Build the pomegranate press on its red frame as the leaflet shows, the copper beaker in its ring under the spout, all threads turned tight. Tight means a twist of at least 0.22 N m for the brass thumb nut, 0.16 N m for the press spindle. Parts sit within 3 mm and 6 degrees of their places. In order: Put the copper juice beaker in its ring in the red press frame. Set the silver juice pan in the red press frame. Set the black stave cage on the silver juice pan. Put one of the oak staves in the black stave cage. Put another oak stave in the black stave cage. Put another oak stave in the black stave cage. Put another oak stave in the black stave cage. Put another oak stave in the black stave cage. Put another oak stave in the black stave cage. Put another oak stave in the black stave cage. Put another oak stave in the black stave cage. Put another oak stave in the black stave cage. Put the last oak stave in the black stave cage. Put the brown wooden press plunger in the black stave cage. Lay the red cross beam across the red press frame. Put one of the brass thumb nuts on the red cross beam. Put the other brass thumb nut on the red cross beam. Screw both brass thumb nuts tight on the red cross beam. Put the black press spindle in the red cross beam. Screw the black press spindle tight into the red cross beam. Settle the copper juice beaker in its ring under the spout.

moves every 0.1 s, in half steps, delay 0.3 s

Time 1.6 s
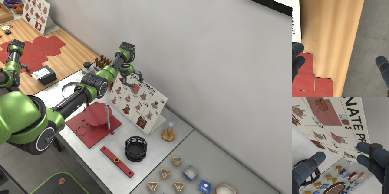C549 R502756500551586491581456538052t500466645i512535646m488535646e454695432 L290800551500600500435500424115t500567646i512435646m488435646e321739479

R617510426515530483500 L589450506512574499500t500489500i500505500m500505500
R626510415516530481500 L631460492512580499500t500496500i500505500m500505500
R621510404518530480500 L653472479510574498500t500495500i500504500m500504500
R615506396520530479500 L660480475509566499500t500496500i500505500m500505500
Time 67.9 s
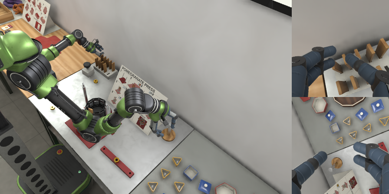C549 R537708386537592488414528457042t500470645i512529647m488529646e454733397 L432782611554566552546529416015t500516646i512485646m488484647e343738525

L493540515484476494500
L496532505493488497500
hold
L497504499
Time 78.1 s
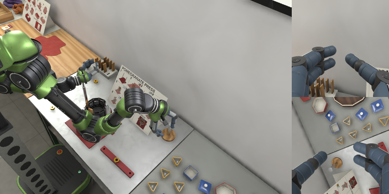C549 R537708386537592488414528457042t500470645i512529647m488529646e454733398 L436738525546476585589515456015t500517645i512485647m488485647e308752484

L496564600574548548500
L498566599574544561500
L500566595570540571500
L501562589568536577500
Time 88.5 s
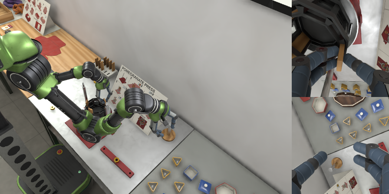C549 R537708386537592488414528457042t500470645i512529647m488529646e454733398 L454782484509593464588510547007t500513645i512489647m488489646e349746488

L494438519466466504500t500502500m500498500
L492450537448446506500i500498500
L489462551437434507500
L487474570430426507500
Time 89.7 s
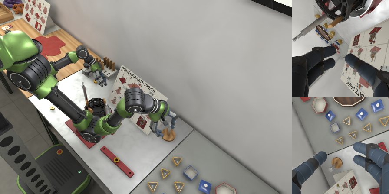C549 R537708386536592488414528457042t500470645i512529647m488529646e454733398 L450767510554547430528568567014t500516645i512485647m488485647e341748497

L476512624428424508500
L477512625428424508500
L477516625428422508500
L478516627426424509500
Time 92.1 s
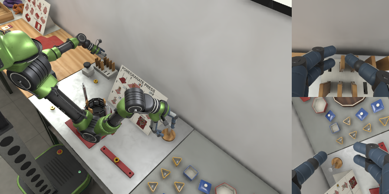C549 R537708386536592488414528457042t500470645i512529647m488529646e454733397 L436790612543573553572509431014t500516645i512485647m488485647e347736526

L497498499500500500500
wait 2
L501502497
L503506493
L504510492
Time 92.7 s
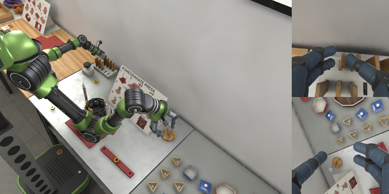C549 R537708386537592488414528457042t500470645i512529647m488529646e454733397 L436793613541574553574507433014t500516645i512485647m488485647e348735527

L501512494
L499518498
L497524499
L494530502
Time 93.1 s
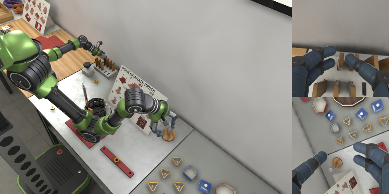C549 R537708386536592488414528457042t500470645i512529647m488529646e454733397 L437794612541574553574507433014t500516645i512485647m488485647e348735527

L489532505
L488526508
L491520504t500498501i500505500m500504500
L494512502t500497501i500506500m500505500
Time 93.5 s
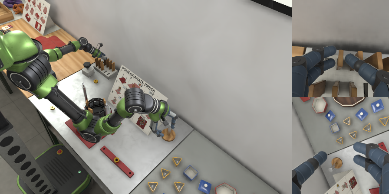C549 R537708386536592488414528457042t500470645i512529647m488529646e454733397 L437798612541574553574507433014t500516645i512485647m488485647e349735528

L497508499
R497498499 Lt500496501i500506500m500505500
Lt500501500i500501499m500505500
Lm500505500
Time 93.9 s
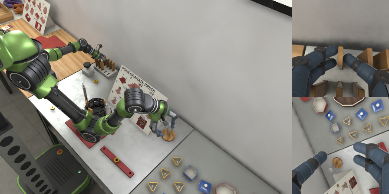C549 R537708386537592488414528457042t500470645i512529647m488529646e454733398 L435801613541574553573507433007t500513645i512488647m488488647e349734529

Lt500495498i500505498m500503499
Lt500489496i500510497m500506497
L497494499t500483493i500514495m500509495
L497470499t500483492i500514494m500511494
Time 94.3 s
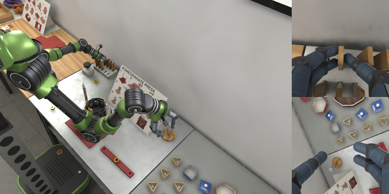C549 R537708386536592488414528457042t500470645i512529647m488529646e454733397 L435802613541574553574507433006t500513646i512489647m488491647e349733529

L497438499m500512494
L498396501t500485493
L497368499
L496346488500504500500
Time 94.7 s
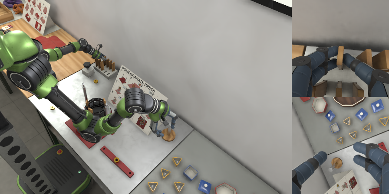C549 R537708386536592488414528457042t500470645i512529647m488529646e454733397 L436800613541574553574507433002t500510645i512490647m488491647e349734529

L497344468500508500500
L501364424501514502500
L504394383501518502500
L505424346501520502500
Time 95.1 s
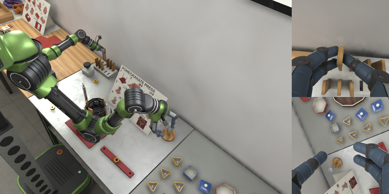C549 R537708386537592488414528457042t500470645i512529647m488529646e454733397 L436778612542574553573507432002t500510645i512490647m488491646e347736526

L507442330503520501500
L507456323501520502500
L507462323501520502500
L507468323500520500500
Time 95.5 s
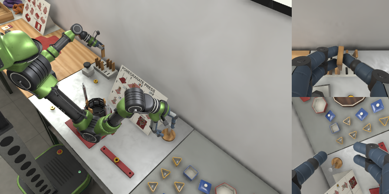C549 R537708386536592488414528457042t500470645i512529647m488529646e454733397 L437761593546574549566508425002t500510645i512491647m488491646e344741519

L507470323500520500500
L506472321500520500500
L506472321498520501500
L504474322498520501500
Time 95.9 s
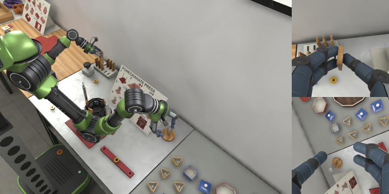C549 R537708385536592488414528457042t500470645i512529647m488529646e454733398 L439754564550574545557510419002t500510645i512491647m488491646e340747505

L504476322497520499500
L501478322499520498500
L501480322499520498500
L501480322499520498500
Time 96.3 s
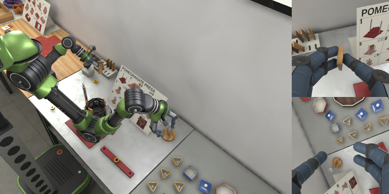C549 R537708385536592488414528457042t500470645i512529647m488529646e454733398 L440750534555574539548510413002t500510645i512491647m488491646e335749495

L501484322499522498500
L501488325499522498500
L500494330498522501500
L499504340498522501500
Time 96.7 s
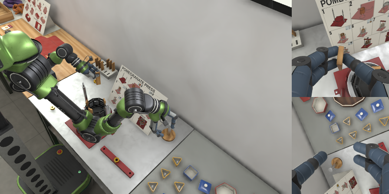C549 R537708386536592488414528457042t500470645i512529647m488529646e454733398 L441747504559574533538510408002t500510645i512491647m488491646e331751488

L499516357500520500500
L497538390500518500500
L496558423500514500500
L495568457500510500500
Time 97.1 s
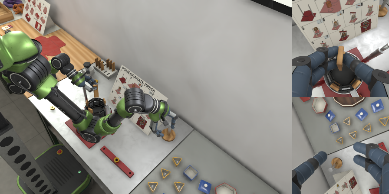C549 R537708386536592488414528457042t500470645i512529647m488529646e454733398 L442746476562574525527510404002t500510645i512491647m488491646e331751484

L496566481
L497546495
hold
hold
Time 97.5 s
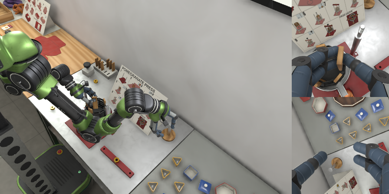C549 R537708386536592488414528457042t500470645i512529647m488529646e454733398 L442755463564574521519511402002t500510645i512491647m488491646e328751482

hold
hold
L496504498498498497500t500486494m500513494
L494510499497496492500
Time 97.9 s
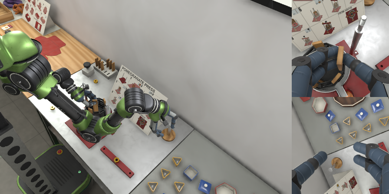C549 R537708386536592488414528457042t500470645i512529647m488529646e454733398 L442760463564574520519510402002t500510645i512491647m488491646e325752483

L493516497
L494518499498496494500
L496518498
L497520499
L497520499
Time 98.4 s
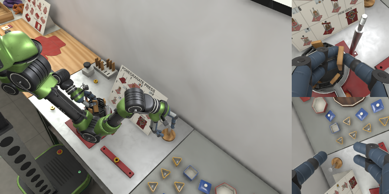C549 R537708386536592488414528457042t500470645i512529647m488529646e454733398 L442761463566573520521509403002t500510645i512491647m488491646e323752483

L497518499
hold
L497504499
hold
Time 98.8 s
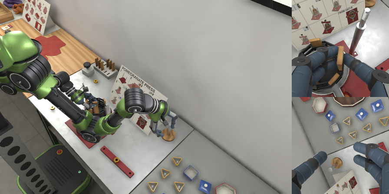C549 R537708386536592488414528457042t500470645i512529647m488529646e454733398 L442765463566572521522508403002t500510645i512491647m488491646e321752483

hold
hold
L497518499
L497538499
L497556499
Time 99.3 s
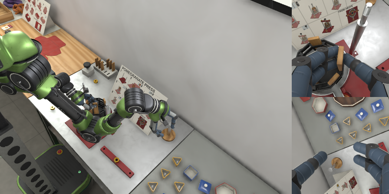C549 R537708386537592488414528457042t500470645i512529647m488529646e454733398 L442766463566572521522508403002t500510645i512491647m488491646e321752483

L497560499
L497558499
L496552501
L497540499
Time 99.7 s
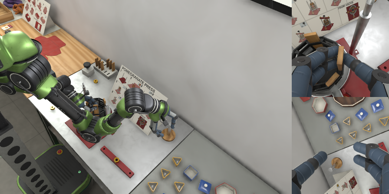C549 R537708386536592488414528457042t500470645i512529647m488529646e454733398 L442772462566572521522508403002t500510645i512491647m488491646e319752484

L497530499t500489496i500510496m500510496
L497518499t500496499i500504499m500504499
L497510499501502502500t500501500i500499500m500499500
Lt500502500i500498500m500498500
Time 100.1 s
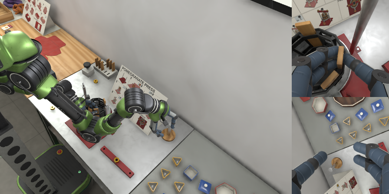C549 R537708386536592488414528457042t500470645i512529647m488529646e454733398 L442781463566572521522508403002t500510645i512491647m488491646e317752484

L497496499500500500500t500503499i500497499m500497499
L497474499t500503500i500496500m500496500
L498448504503502501500t500503500i500497500m500497500
L505430518516516506500i500497500
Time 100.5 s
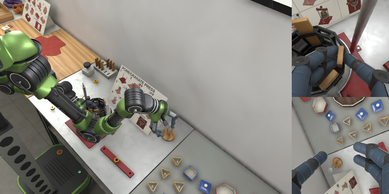C549 R537708386537592488414528457042t500470645i512529647m488529646e454733398 L442783462566572521521509403007t500513646i512489647m488489647e317752484

L513428540531532513500m500498500
L527444578547548519500t500501500
L539464614557558524500
L543486640560560524500
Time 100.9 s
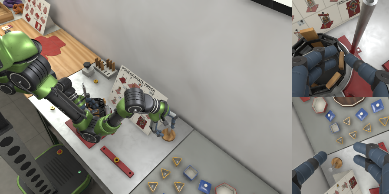C549 R537708386537592488414528457042t500470645i512529647m488529646e454733398 L443775464566572521517513402013t500516645i512485647m488486647e319752484

L541502654556558525500
L531512658552556523500
L522518659548554520500
L512520659544554518500
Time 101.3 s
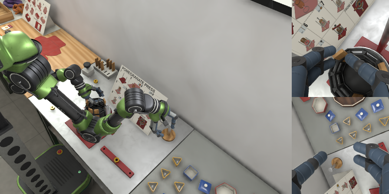C549 R537708386536592488414528457042t500470645i512529647m488529646e454733398 L449770482564573523483543411014t500516645i512485647m488485647e333751484

L502522659540554516500
L493524660537554516500
L486524660536554517500
L479524660534554518500
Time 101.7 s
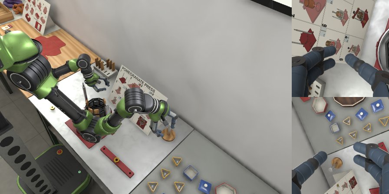C549 R537708386537592488414528457042t500470645i512529647m488529646e454733398 L453773509563574523453560436014t500516645i512485647m488485647e345747490

L472520660532554522500
L467518661530556523500
L463514659529558528500
L461512658527560532500
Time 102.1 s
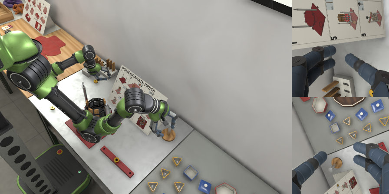C549 R537708386536592488414528457042t500470645i512529647m488529646e454733398 L451777536562576518431564467014t500516645i512485647m488485647e350744498

L457510656525560536500
L456512654524562539500
L454514648527564542500
L457520632525566543500
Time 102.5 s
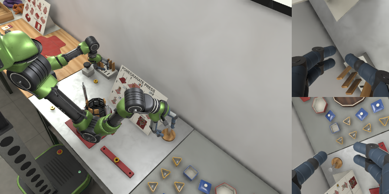C549 R537708386537592488414528457042t500470645i512529647m488529646e454733398 L445780562554583511416554502014t500516645i512485647m488485647e356739509

L462524614525566543500
L471530585521560541500
L479534561519552535500
L488540535514538524500
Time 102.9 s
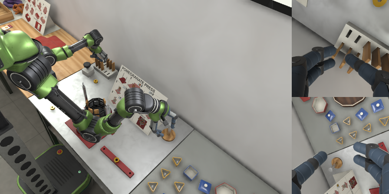C549 R537708386537592488414528457042t500470645i512529647m488529646e454733397 L438783586536593506413531540014t500516645i512485647m488485647e363730522

L494544516510524515500
L496532505505512507500
hold
hold
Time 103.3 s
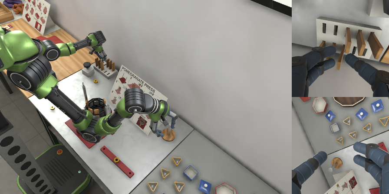C549 R537708386537592488414528457042t500470645i512529647m488529646e454733397 L434789597519598507424510565014t500516645i512485647m488485647e369722528

hold
L492502503503500501500
L488504508
L487506509
L489508505
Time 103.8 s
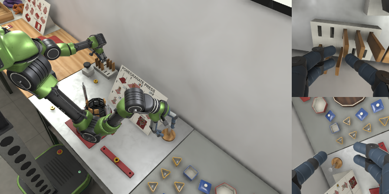C549 R537708386537592488414528457042t500470645i512529647m488529646e454733397 L434793597517598507427508567014t500516645i512485647m488485647e370721528

L492514503
L494524499
L499530496
L504532492
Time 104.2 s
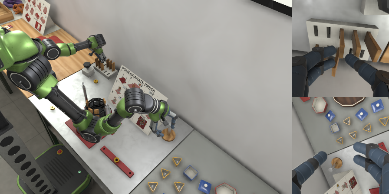C549 R537708386536592488414528457042t500470645i512529647m488529646e454733397 L432794598517598508427507568014t500516645i512485647m488485647e370721528

L506526491
L503518493t500496500i500505500m500504500
L499510496t500496500i500506500m500505500
Lt500496500
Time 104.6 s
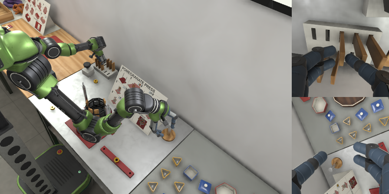C549 R537708386537592488414528457042t500470645i512529647m488529646e454733397 L433799598517598508427507568014t500516645i512485647m488485647e371719529

Lt500496500i500506500m500505500
Lt500501500i500506500m500505500
Lt500498499i500503499m500502499
Lt500492496i500506496m500506497
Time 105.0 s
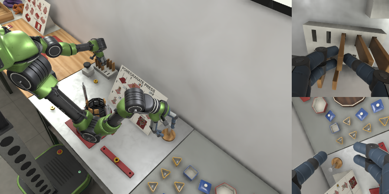C549 R537708386536592488414528457042t500470645i512529647m488529646e454733397 L434801597517598509427507568006t500512645i512489647m488489647e373717530

Lt500485493i500509495m500509495
L496494501t500483492i500511494m500511495
L496472501t500485493
L496446498
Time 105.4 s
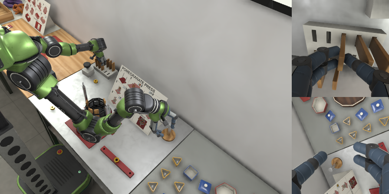C549 R537708386536592488414528457042t500470645i512529647m488529646e454733397 L434801597517598508427507568004t500512645i512491647m488491646e373717530

L496410498
L498382497
L497360495500502500500
L496352488500510500500
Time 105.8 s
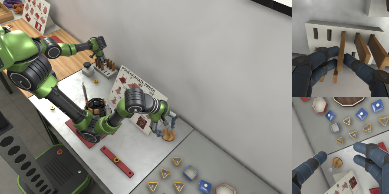C549 R537708386536592488414528457042t500470645i512529647m488529646e454733397 L434796597517598509426507567003t500511644i512491646m488491646e371719529

L495366455500532500500
L495386416499556498500
L494414378497570499500
L492432358498570501500
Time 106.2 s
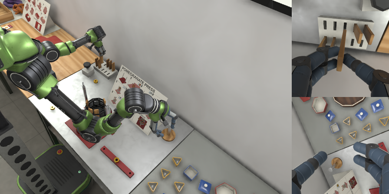C549 R537708386536592488414528457042t500470645i512529647m488529646e454733397 L434774596517598508428506570003t500511644i512491646m488491646e368723526

L492450348498566501500
L493460345498562501500
L493466342498558501500
L492470343498556501500
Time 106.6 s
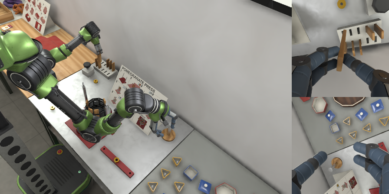C549 R537708385536592488414528457042t500470645i512529647m488529646e454733397 L433759577519598501458507591003t500511644i512491646m488491646e363732517

L490472341500556500500
L490474341497556499500
L490474341497556499500
L490476341497554499500
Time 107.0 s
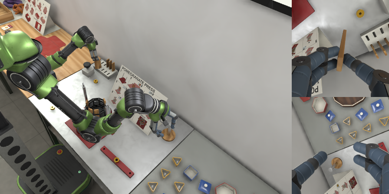C549 R537708386536592488414528457042t500470645i512529647m488529646e454733398 L433753551518598495490507599003t500511644i512491646m488491646e357740505

L490478341500556500500
L489480340500556500500
L488482341498558501500
L488484341497560499500
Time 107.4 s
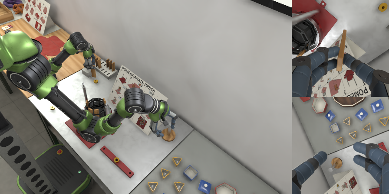C549 R537708385536592488414528457042t500470645i512529647m488529646e454733398 L431749525516598489521507597003t500511644i512491646m488491646e352744496

L487490344497562499500
L486498349497564499500
L487510361497566502500
L488524380497566502500
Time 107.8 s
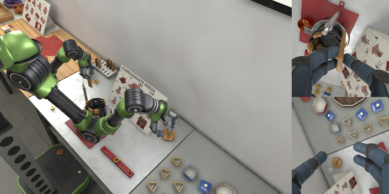C549 R537708386536592488414528457042t500470645i512529647m488529646e454733398 L430746498511598485552507585003t500511644i512491646m488491646e349746488

L492544414497558502500
L493558447498544501500
L495566475
L494562492
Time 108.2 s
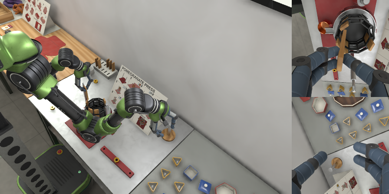C549 R537708385536592488414528457042t500470645i512529647m488529646e454733398 L429748475503598482580508560003t500511644i512491646m488491646e346747482

L496542498
hold
L497506499500500500500
hold
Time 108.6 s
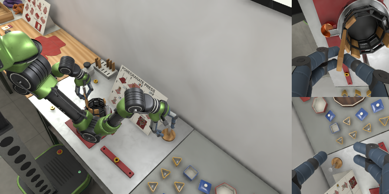C549 R537708386536592488414528457042t500470645i512529647m488529646e454733398 L428759471500598481588509547003t500511644i512491646m488491646e341749481

hold
hold
L497502499499500498500
L499506498496502498500
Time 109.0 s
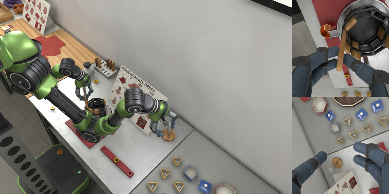C549 R537708385536592488414528457042t500470645i512529647m488529646e454733398 L428761470500598481588509547003t500511644i512491646m488491646e339749481

L498510497
L499512498
L497516499
L497518499
L497520499
